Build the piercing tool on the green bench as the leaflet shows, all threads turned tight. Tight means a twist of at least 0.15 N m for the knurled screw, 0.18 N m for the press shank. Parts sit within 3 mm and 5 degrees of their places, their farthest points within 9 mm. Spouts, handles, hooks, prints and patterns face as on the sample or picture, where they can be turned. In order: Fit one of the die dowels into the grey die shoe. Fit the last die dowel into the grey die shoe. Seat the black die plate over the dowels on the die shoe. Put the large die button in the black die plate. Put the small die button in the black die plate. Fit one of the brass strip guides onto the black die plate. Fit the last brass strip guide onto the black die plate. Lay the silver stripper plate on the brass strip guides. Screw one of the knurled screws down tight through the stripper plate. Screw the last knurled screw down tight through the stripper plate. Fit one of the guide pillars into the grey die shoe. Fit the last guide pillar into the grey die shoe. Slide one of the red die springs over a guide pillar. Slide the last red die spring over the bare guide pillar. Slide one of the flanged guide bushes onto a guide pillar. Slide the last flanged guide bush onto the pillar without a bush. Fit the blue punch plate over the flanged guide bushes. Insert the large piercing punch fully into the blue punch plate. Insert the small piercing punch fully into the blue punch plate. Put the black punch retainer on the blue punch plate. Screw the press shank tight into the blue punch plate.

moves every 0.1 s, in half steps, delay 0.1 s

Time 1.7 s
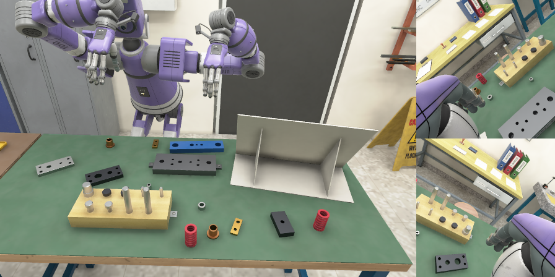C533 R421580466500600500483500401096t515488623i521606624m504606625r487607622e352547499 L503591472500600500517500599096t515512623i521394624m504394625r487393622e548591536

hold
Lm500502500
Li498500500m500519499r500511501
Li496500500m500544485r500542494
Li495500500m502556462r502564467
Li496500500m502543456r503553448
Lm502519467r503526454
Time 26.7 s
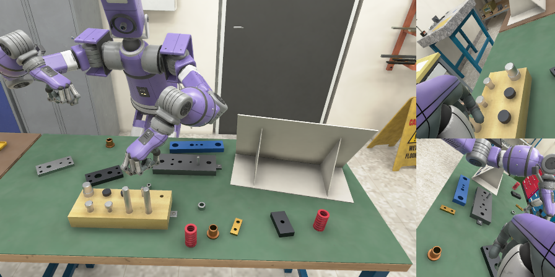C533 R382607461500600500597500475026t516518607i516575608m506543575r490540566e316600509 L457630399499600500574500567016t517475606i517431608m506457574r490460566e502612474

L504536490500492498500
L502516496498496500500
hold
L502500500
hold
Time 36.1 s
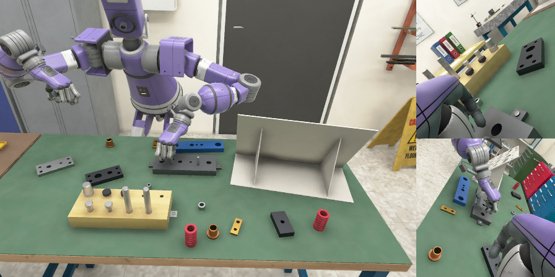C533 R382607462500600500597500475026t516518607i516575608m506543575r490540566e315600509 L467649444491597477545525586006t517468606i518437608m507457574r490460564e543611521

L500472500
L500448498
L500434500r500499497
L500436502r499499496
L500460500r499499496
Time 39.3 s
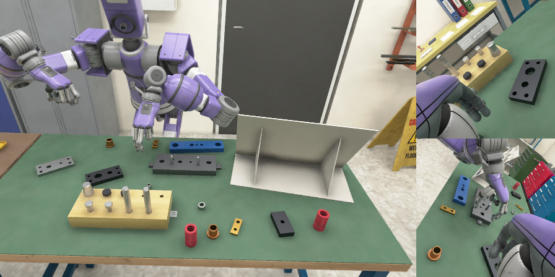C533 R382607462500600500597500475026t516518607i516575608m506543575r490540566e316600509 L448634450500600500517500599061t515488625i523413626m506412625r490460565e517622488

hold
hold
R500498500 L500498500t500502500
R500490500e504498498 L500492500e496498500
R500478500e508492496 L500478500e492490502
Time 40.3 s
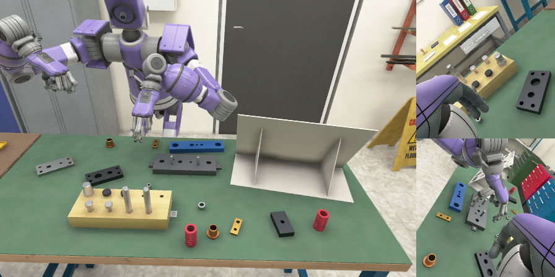C533 R382594462500600499597500475026t516518607i516575608m506543575r490540566e319592507 L448621450499600499517501599078t515499624i524407625m506407625r490460566e515614489

R500456500e508460500 L500458500e494462506
R500456500e510460502 L500456500e494460506
R500460502e508460504 L500458500e498460508
R500456502e508458506 L500456500e498458510
R500456500e508456508 L500458500e498456512
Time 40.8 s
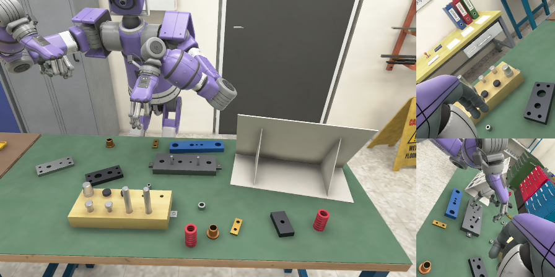C533 R382582462500600499597500475026t516518607i516575608m506543575r490540566e321581508 L448609450499600499517501599078t515499624i524407625m506407625r490460566e513603490

R500454500498500502500e510454508 L500454500498500500500e498454512
R500456500e510456510 L500456500e498456514
R500458502500500500500e510456512 L500458502e498456516
R500460500e512456514 L500460502e498456518
R500464500e514458514 L500462500e496456520
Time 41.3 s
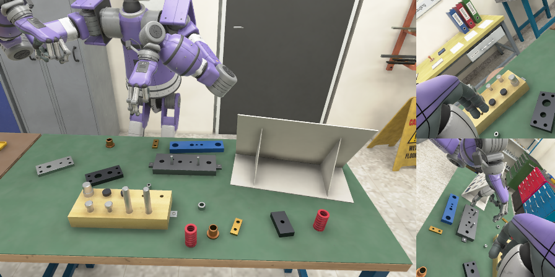C533 R382570462500600498597500475026t516518607i516575608m506543575r490540566e324569511 L448597450499600498517502599078t515499624i524407625m506407625r490460566e513591494

R500468498e516460516 L500468500502500500500e496460522
R500478498502500500500e518464518 L500478500e496464526
R500492496e516480514 L500492500502500498500e494480524
R500504496502500500500e512498506 L500504498502500498500e494498512
R500508498502500500500 L500508500502500500500
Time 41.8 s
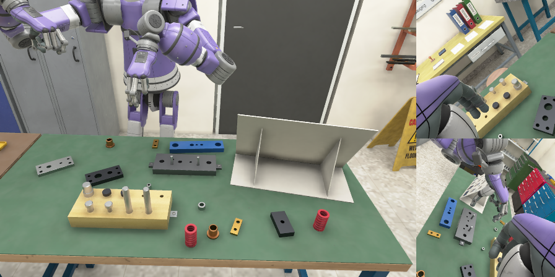C533 R382566461500600500597500475026t516518607i516575608m506543575r490540566e328562514 L448594450500600500517500599078t515499624i524407625m506407625r490460566e511584500

hold
hold
L500494500
R500502504 L496500496500498500500
R502518518 L482512486500492500500
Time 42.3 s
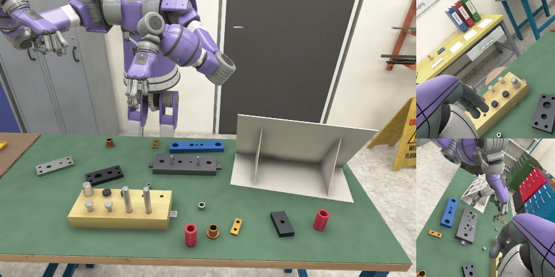C533 R382566462500600500597500475026t516518607i516575608m506543575r490540566e328563514 L448593450500600500516500599078t515499624i524407625m506407625r490460566e511585500

R506538534 L468524476500486500500
R506556546 L454534470500480500500
R507570554 L448544463498476500500
R509578560 L442554457498474500500
R511586562 L440562455498472500500
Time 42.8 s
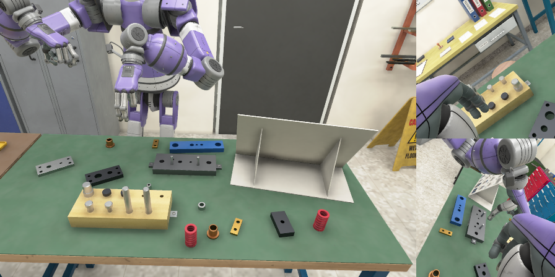C533 R384584476500600500597500475026t516518607i516575608m506543575r490540566e321574525 L435606440500600501495499600078t515499624i524407625m506407625r490460566e497589495

R509590558 L440568457498470500500
R509594554 L444572459498470500500
R510596550 L448578463498470500500
R508594544 L454584466498470500500
R504582532 L464584472498472500500e438514503
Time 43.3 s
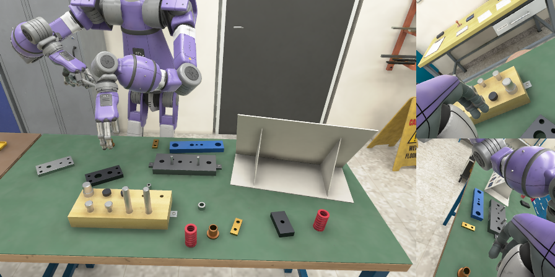C533 R386607488500600500597500475026t516518607i516575608m506543575r490540566e316586541 L422624431500600500471500596078t515499624i524407625m506407625r490460566e477595494

R504572522 L470586478500472500500e444512505
R504556510 L482576486498476500500e454510510
R502542504 L488566492498480500500e464510512
R500520502 L496550496498486502500
R500508502 L498540500500492502500
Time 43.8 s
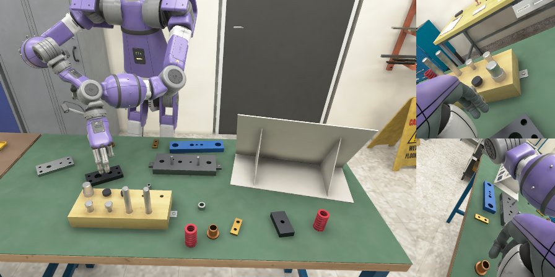C533 R387621491500600500597500475026t516518607i516575608m506543575r490540566e316590548 L418644428500600500452500588078t515499624i524407625m506407625r490460566e466597496

L500516498500496500500
hold
hold
hold
L500512500t500495500i500506500m500504500
L500526500t500494500i500507500m500505500
